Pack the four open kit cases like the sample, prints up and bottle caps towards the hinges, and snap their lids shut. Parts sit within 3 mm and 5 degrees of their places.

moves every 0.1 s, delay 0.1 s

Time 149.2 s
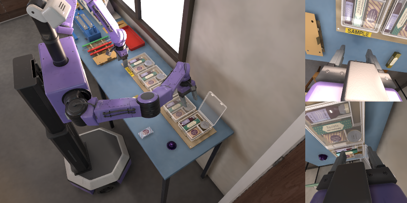C554 R559773447529590468581494558067e500702393 L455773524501600500556500417066e406652543

R527504508
R516503504499499497500
R507501501
hold
hold
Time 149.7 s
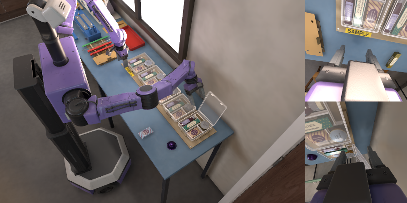C554 R568774450535586463581492559067e498707407 L455773524501600500556500417066e406652543

R507501490
R511502481499500500500
R502499476497501499500
R487495479495501499500e504491477
R475492481495501500500
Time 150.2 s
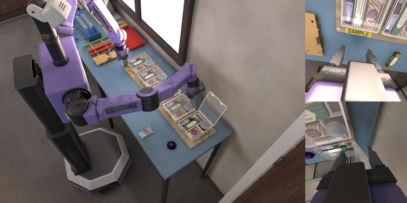C554 R570775444535585461581493558067e499706403 L455773524500600500556500417066e406652543

R472491482497502503500
R472491479503503508500
R473489475509503512500
R473488468514502514500e496489441
R473489461517501514500e491497431
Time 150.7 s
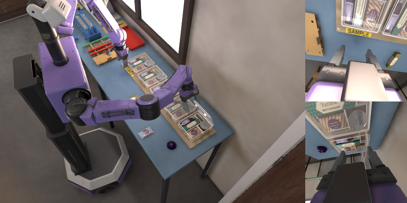C554 R558770434526589464583498556067e500699388 L455773524500600500556500417066e406652543

R472497455518501514500
R473506452518501513500
R476520454518501513500
R481531459517500512500
R487536469513500509500
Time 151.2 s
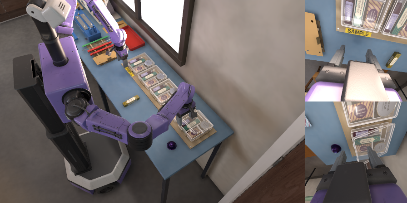C554 R546773413507599491583499555067e492701356 L455773524501600500556500417066e406652543

R493535481507500505500
R497527491
R499519497
R500510499
hold
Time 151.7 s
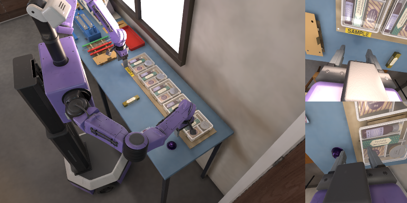C554 R543786406501600500583500555067e488707348 L455773524501600500556500417066e406652543

hold
R500501500500500501500
hold
hold
R500501500500500500500
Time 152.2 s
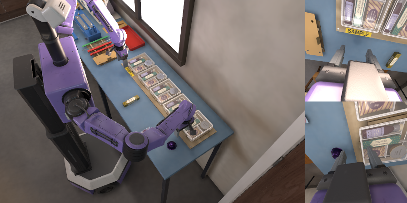C554 R543786406500600500583500555067e488707348 L455773524501600500556500417066e406652543

R500500500
R499494500
R499485500e498498497
R498475499e496497494
R496469497
R491464494
R487462491
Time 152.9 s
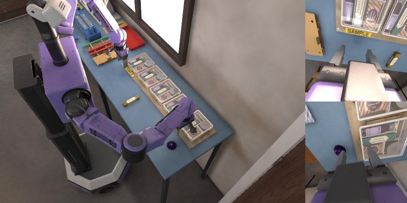C554 R542779406500600500583500555067e486706346 L455773524500600500556500417066e406652543

R481471488
R479484487
R483496489
R490501493
R496503497
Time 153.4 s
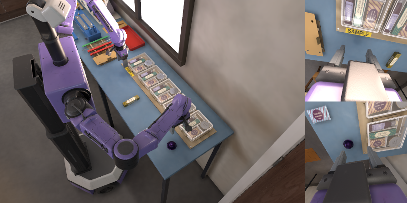C554 R535767401501600500583499555067e480703338 L455773524501600500556500417066e406652543

hold
hold
hold
hold
hold
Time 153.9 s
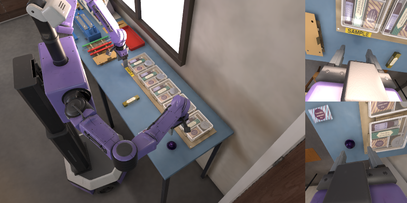C554 R534768400500600500583500555067e479703337 L455773524501600500556500417066e406652543

hold
hold
hold
hold
hold
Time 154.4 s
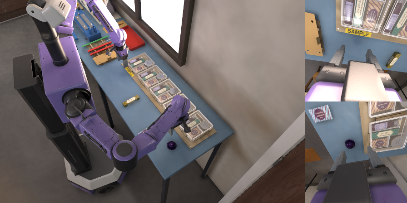C554 R534768400500600500583500555067e479703337 L455773524501600500556500417066e406652543

done
